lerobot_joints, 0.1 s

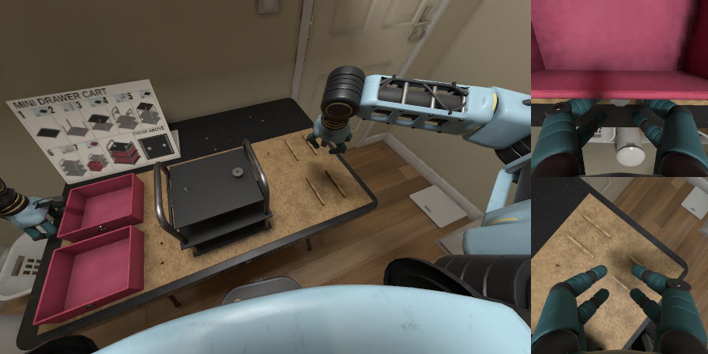R joints 102 61 -98 123 71 -94 -169, 471 -269 208, 33 -27 -91, -64 -77 0, 30, tips 18 -23 131, 19 23 131, -19 23 131, -19 -23 131. L joints 90 68 -122 55 109 -64 -8, 452 594 22, 0 0 -100, -98 -17 0, 35, tips 19 26 131, 19 -25 131, -19 -25 130, -19 25 131. Torso joints 634. Base. Camera 124 -13 583, 56 -11 -82, -19 -98 0
{"right_j1.pos": 101.6, "right_j2.pos": 61.1, "right_j3.pos": -97.7, "right_j4.pos": 122.6, "right_j5.pos": 71.3, "right_j6.pos": -93.7, "right_j7.pos": -169.5, "right_grip.pos": 27, "right_thumb_x.pos": 18.1, "right_thumb_y.pos": -23.2, "right_thumb_z.pos": 130.9, "right_index_x.pos": 18.6, "right_index_y.pos": 22.7, "right_index_z.pos": 130.7, "right_middle_x.pos": -18.6, "right_middle_y.pos": 22.5, "right_middle_z.pos": 130.7, "right_ring_x.pos": -18.6, "right_ring_y.pos": -22.7, "right_ring_z.pos": 130.7, "left_j1.pos": 89.7, "left_j2.pos": 68.2, "left_j3.pos": -121.6, "left_j4.pos": 54.7, "left_j5.pos": 109.5, "left_j6.pos": -64.2, "left_j7.pos": -7.8, "left_grip.pos": 31, "left_thumb_x.pos": 19.0, "left_thumb_y.pos": 26.0, "left_thumb_z.pos": 130.8, "left_index_x.pos": 18.6, "left_index_y.pos": -25.2, "left_index_z.pos": 130.7, "left_middle_x.pos": -18.6, "left_middle_y.pos": -24.8, "left_middle_z.pos": 130.5, "left_ring_x.pos": -18.6, "left_ring_y.pos": 25.2, "left_ring_z.pos": 130.5, "t1.pos": 633.6, "forward.pos": 0.0, "left.pos": 0.0, "turn_left.pos": 0.0}

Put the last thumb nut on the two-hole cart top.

{"right_j1.pos": 101.6, "right_j2.pos": 61.1, "right_j3.pos": -97.7, "right_j4.pos": 122.5, "right_j5.pos": 71.3, "right_j6.pos": -93.7, "right_j7.pos": -169.5, "right_grip.pos": 27, "right_thumb_x.pos": 18.1, "right_thumb_y.pos": -23.4, "right_thumb_z.pos": 130.9, "right_index_x.pos": 18.6, "right_index_y.pos": 22.8, "right_index_z.pos": 130.6, "right_middle_x.pos": -18.6, "right_middle_y.pos": 22.9, "right_middle_z.pos": 130.8, "right_ring_x.pos": -18.6, "right_ring_y.pos": -23.0, "right_ring_z.pos": 130.8, "left_j1.pos": 89.6, "left_j2.pos": 68.2, "left_j3.pos": -121.6, "left_j4.pos": 54.7, "left_j5.pos": 109.5, "left_j6.pos": -64.1, "left_j7.pos": -7.8, "left_grip.pos": 33, "left_thumb_x.pos": 19.0, "left_thumb_y.pos": 26.4, "left_thumb_z.pos": 130.9, "left_index_x.pos": 18.6, "left_index_y.pos": -27.2, "left_index_z.pos": 131.0, "left_middle_x.pos": -18.6, "left_middle_y.pos": -25.8, "left_middle_z.pos": 130.6, "left_ring_x.pos": -18.6, "left_ring_y.pos": 26.1, "left_ring_z.pos": 130.7, "t1.pos": 633.6, "forward.pos": -0.1, "left.pos": -0.1, "turn_left.pos": 0.0}
